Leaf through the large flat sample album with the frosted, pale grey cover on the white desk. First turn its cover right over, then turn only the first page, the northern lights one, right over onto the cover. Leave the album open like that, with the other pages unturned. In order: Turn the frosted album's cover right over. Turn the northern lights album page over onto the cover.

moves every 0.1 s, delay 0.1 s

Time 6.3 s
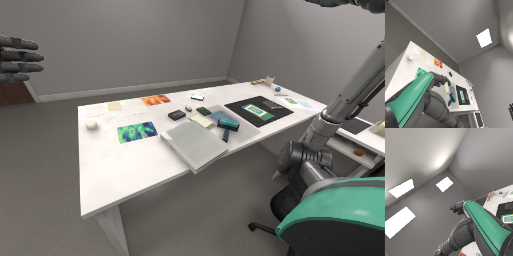C537 R546479357422501562561479577096t515488623i521606624m504606625r487607622l472604602e579569314 L443517307590507544544469416096t515512623i521394624m504394625r487393622l472396602e396575217

hold
Rm500498500
Ri498500500m500481499r500489501l500498501
Ri496500500m500456485r500458494l502476507
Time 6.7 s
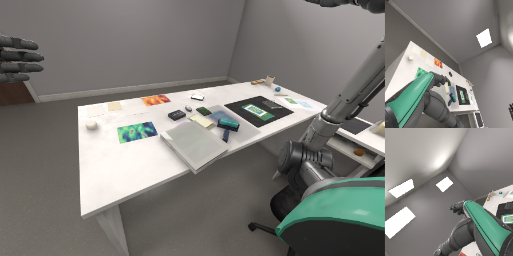C537 R546479357422501562561479577096t515488623i521606624m504600625r487604622l472604603e579569314 L443517307590507544544469416096t515512623i521394624m504394625r487393622l472396602e396575217

R500500500i495500500m502445462r502437467l506446496
Rm502460457r503450448l507440468
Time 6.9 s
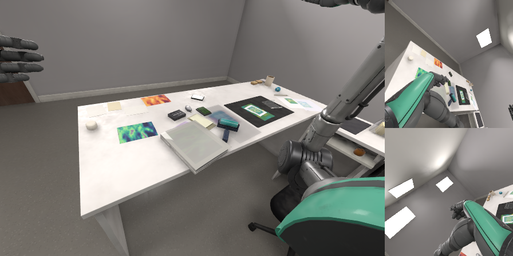C537 R546479357422501562561479577080t515488623i517606624m504560608r488561613l474576609e579569314 L443517307590507544544469416096t515512623i521394624m504394625r487393622l472396602e396575217

Ri498500500m502483470l505463455
Rl501489465
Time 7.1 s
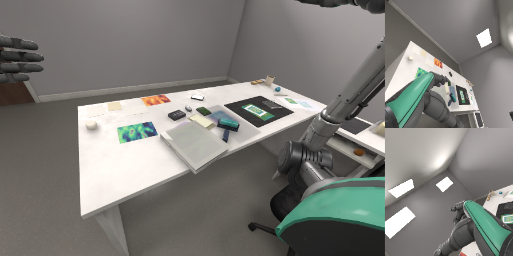C537 R546479357422501562561479577071t515488623i516604624m506544582r490539575l479538576e579569314 L443517307589507544544469416096t515512623i521394624m504394625r487393622l472396602e396575217

Rm500499494l500500486
Rm500500495r500501495l500501494
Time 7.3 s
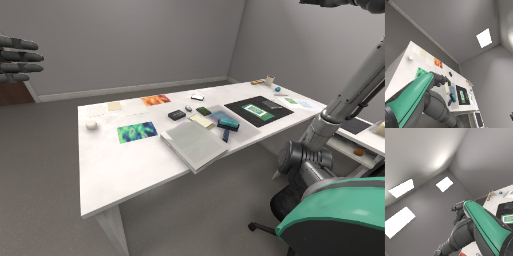C537 R546479357422501562561479577072t515488623i515605624m506543578r490539571l478538563e579569314 L443517307589507544544469416096t515512623i521394624m504394625r487393622l472396602e396575217

Lt507496501i500497499m500499500
Rr500500498 Lt537474501i501491496m500491499r500496499
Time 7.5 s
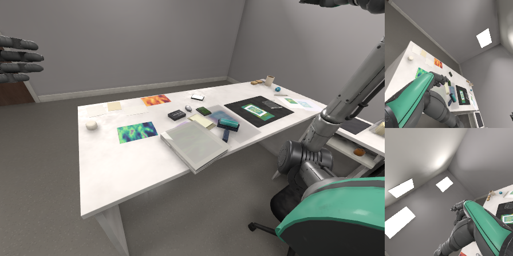C537 R546479357422501562561479577072t515488623i515605624m506543575r490540568l478539561e579569314 L443517307589507544544469416096t515512623i521394624m504394625r487393622l472396602e396575217

Rr500500499 Lt557443487i503475486m500478495r499487495l497496497
Lt549419467i505470479m500461483r497472485l494491493
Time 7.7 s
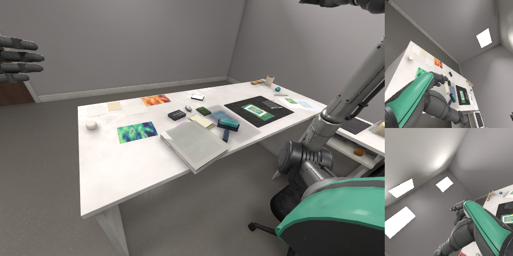C537 R546479357422501562561479577072t515488623i515606624m506543574r490540567l479539560e579569314 L443517307589507544544469416094t540498625i522389622m504388625r487391621l472395602e396575217

Lt509413453i504473478m500465479r496470480l490484486
Lt485440464l491484485
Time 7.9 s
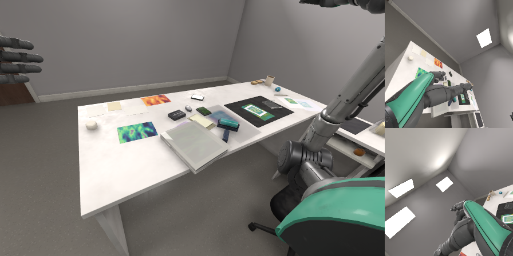C537 R546479357422501562561479577072t515488623i515606624m506543574r490540566l479539560e579569314 L443517307589507544544469416053t579428594i525365607m504355611r485366608l467389597e396575217

Lt480470482m501492491r498490491l494490489
Lt487489494i501495494r499495495l497495494
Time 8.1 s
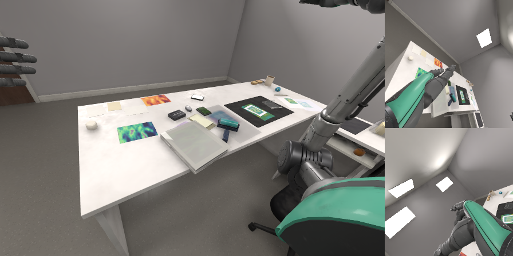C537 R546479357422501562561479577072t515488623i515606624m506543574r490540566l479539560e579569314 L443517307589507544544469416031t563401577i526361602m504348603r483358600l462380589e396575217

Lt493495498i501496496l498497496
R502512502503498497500t500502501i500498501 L497509499500502505500m500499500
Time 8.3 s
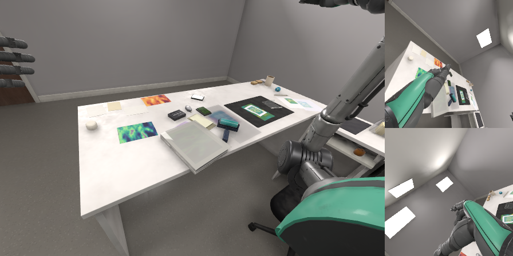C537 R546479357422501562561479577072t515488623i515606624m506543574r490540566l479539560e579569314 L443517307589507544544469416029t559398575i526360601m505347602r483356598l461380589e396575217

R505531505507494492500t500510503i500491503m500500499r500500498l500500499 L492523499501505512500i501497496
R508545508509491488500t500502501i500498501m501500500r500501500l501500500 L488534499501507516500i500497496l500498497
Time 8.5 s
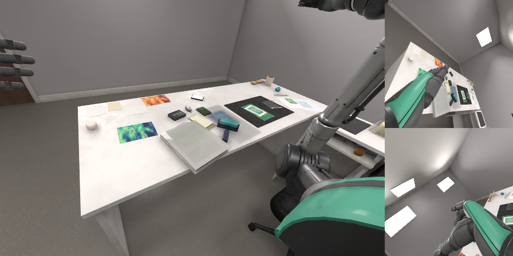C537 R547484357420502559556472578067t515491624i515602625m506543574r490540566l478539560e576576312 L441521307590514541544473414030t556396575i527357598m505346602r483355597l460379588e396576215

R509548509510491487500t500503501i500498501m500500501r500500501 L487536499501508518500t500500499i500499498
R510547509510491487500t500510502i500491502m500500499r500500499l500500499 L487535498501508519500
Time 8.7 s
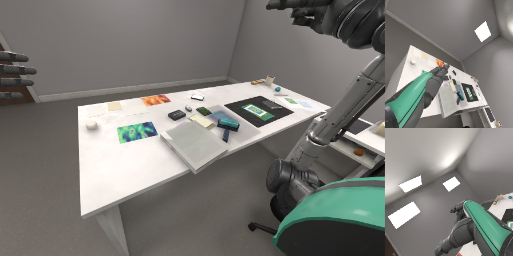C537 R548492358417505555550465579064t515493625i515600626m506543574r490540566l479539559e574582308 L439527306590522538542477412030t556396575i527356596m505346602r483355597l460379588e396576213

R509546508511491487500t500502500i500499500m499500500r499500500l499500500 L488534498501508519500i500501501
R508544508511491487500t500501499i500499499l500500501 L489534498501508519500
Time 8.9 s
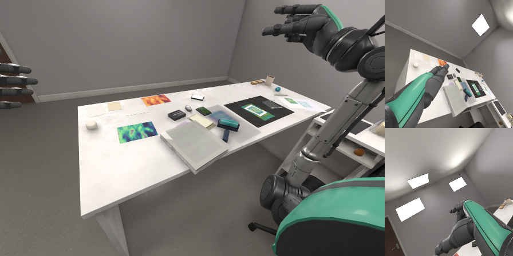C537 R551504360413510549539452579055t515499626i515594627m506543574r490540565l478539559e569594299 L436537306588536531539485409030t556396574i527356596m505346602r483355597l461379588e395577209

R508543508511491487500t500499498i500502498m500500501r500500501l500500501 L489534499501508518500
R508542508510491487500t500502499i500497498 L489532499501508518500
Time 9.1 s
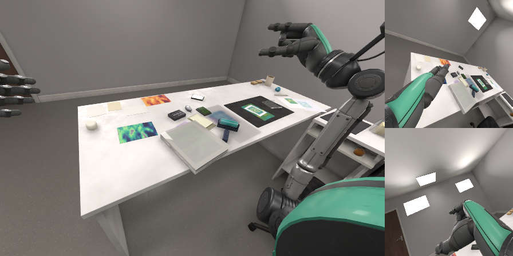C537 R552511361412513546532445577057t515497625i516594627m506543574r490540566l478539560e568596296 L434542305585544528536489407030t556396574i527356597m505346602r483355597l461379588e395577208

R507542507510490487500t500504500i500497498 L489532499501508519500
R506541507511490487500t500506500 L490532498501508519500
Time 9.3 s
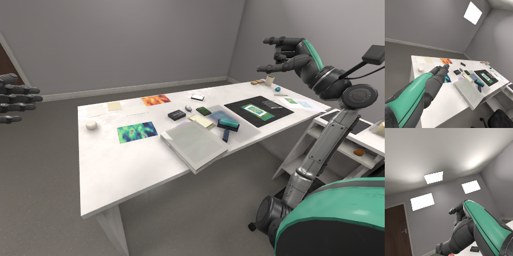C537 R553520363411518541522437575054t515499624i515591627m506543574r490540566l478539560e568600291 L432549305581555523531494405030t556396574i527357597m505346602r483355597l461379588e395578206

R507540508511491487500t500506500e498504493 L490532498501507519500
R507540508510491486500t500505500i500495500e500502497 L490532498501507518500
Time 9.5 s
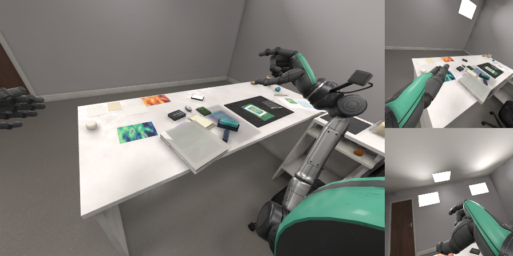C537 R555531365410524536508429569049t515503624i516590625m506543575r490540566l478539560e567602288 L429558304572567519525500403030t556396574i527357597m505346602r483355597l461379588e395577204

R507539507510490486500t500505500 L490532499501508518500
R506539507511490486500t500505500i500494500 L490533499501508519500
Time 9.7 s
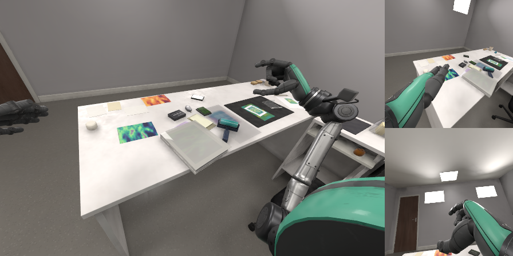C537 R556539366410530531497424564044t515506624i516586625m506543575r490540566l478539560e567602287 L427565304564575515519504402030t556396574i527357597m505346602r483355597l461379588e394577202

R507538507511491487500t500505500i500495500 L491533499501508519500
R507539507510491487500t499504500i499495500 L491533498501508519500
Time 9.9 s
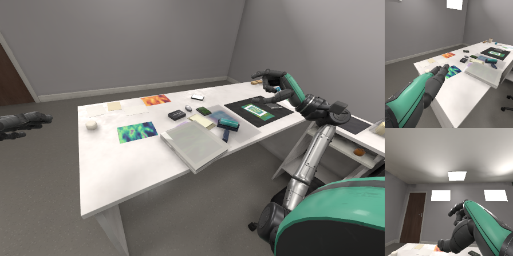C537 R557545367411535529488420559041t515508624i516584625m506543575r490540566l478539560e568602287 L425571303556582513514506401030t556396574i527357597m505346602r483355597l461379588e394577202

R506539506510491487500t499504500i499495500 L491533497501508518500
R506539507511491486500t500504500i500495500 L491534497501508518500
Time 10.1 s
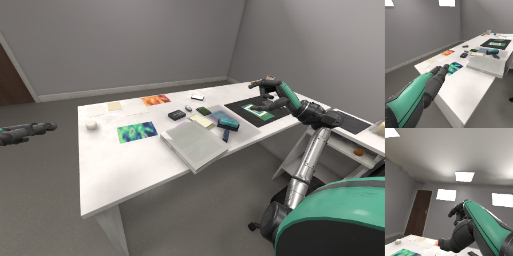C537 R559553368412540526477418552037t515511624i515581625m506543575r490540566l478539560e570601287 L423578303546588511507508401030t556396574i527357597m505346602r483355597l461379588e394577200

R506539507511491486500t500504500i500496500 L491535498501507519500
R506540507510490486500t500504500 L490536498501507519500
